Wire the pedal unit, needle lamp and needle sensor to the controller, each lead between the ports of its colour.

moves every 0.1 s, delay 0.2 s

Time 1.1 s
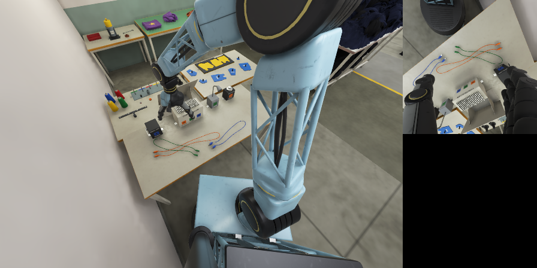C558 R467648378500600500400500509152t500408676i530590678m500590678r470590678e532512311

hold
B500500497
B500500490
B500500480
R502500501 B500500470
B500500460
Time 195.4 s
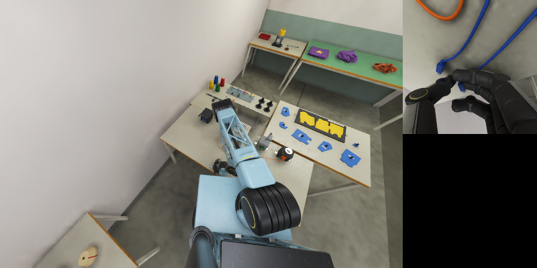C558 R537800349458586529500532405015t500457676i530478641m500495666r470478639e532643381

hold
hold
Rt500502500
Rt500505498
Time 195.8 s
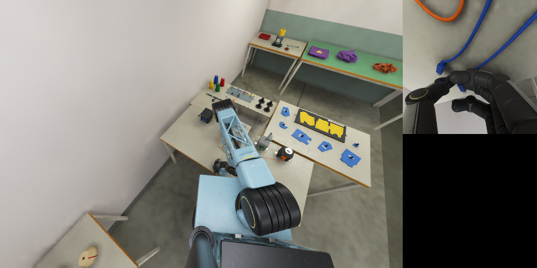C558 R537800349457585529500533405013t500458675i530477637m500495666r470478639e533644381

Rt500503497
Rt500501498
hold
hold
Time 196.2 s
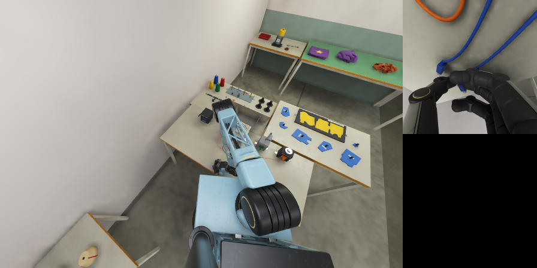C558 R537800349457585529500533405010t500461673i530477637m500495666r470478639e533644381

hold
Rt500494497
Rt500503498
Rt500504498
Rt500507497
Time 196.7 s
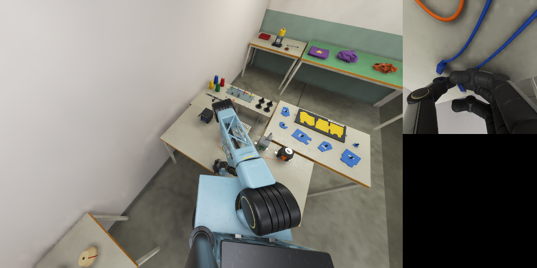C558 R537800349457585529500533405013t500458672i530477637m500495666r470478639e533644381

Rt500506497
hold
Rt500503498
Rt500503497m500499500
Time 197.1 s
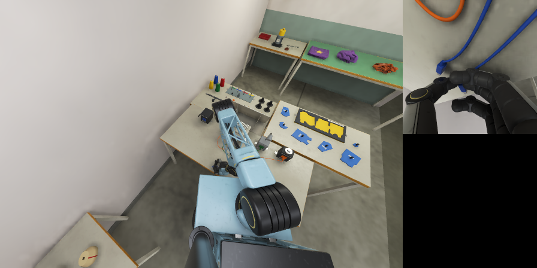C558 R537800349457585529500533405007t500465669i530477637m500495666r470478639e533644381

Rt500502497m500498499
Rt500501497
Rt500500497m500497498
Rt500501497
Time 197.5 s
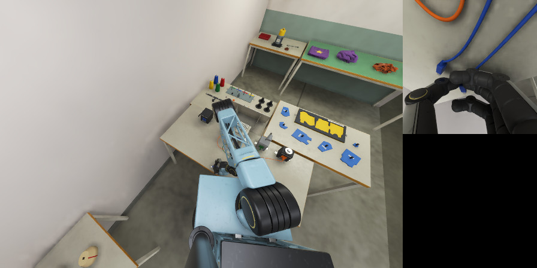C558 R537800349457585529500533405004t500467666i530477637m500495666r470478639e533644381

Rt500490501m500497498
Rt500468506
Rt500466505
Rt500476505m500501500
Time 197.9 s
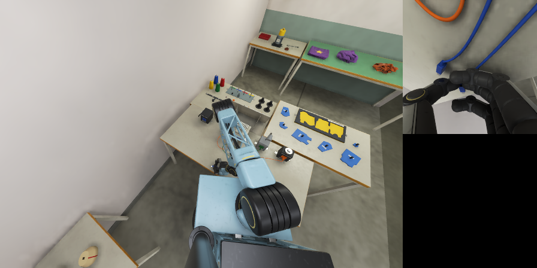C558 R537800349457585529500533405007t500463665i530477637m500493664r470478639e533644381

Rt500491504m500502501
Rt500501503
Rt500505502
Rm500501501
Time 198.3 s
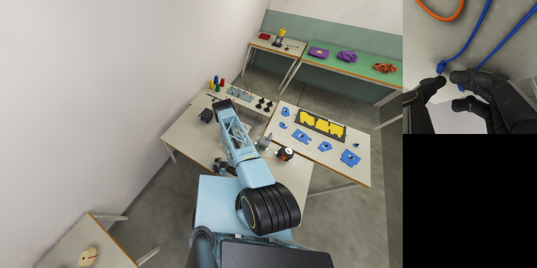C558 R537800349457585529500533405035t500435672i530477637m500493664r470478639e533644381

Rt500504500
hold
hold
Rt500512499i500497491
Rt500519500
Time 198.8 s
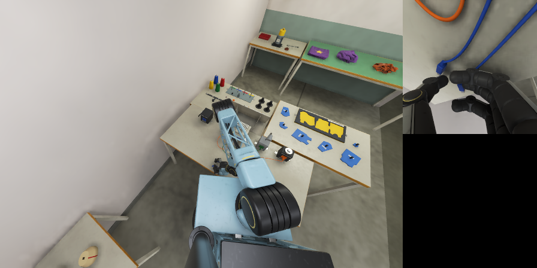C558 R537800349457585529500533405030t500440673i530477637m500494665r470478639e533644381

Rt500519500i500497492
Rt500515498i500499493
Rt500509498i500500494
Rt500506497i500501494
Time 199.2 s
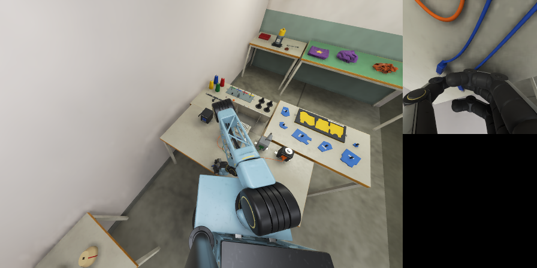C558 R537800349457585529500533405016t500455673i530475629m500494665r470478639e533644381

Rt500505497
Rt500503497
Rt500503497
Rt500502497
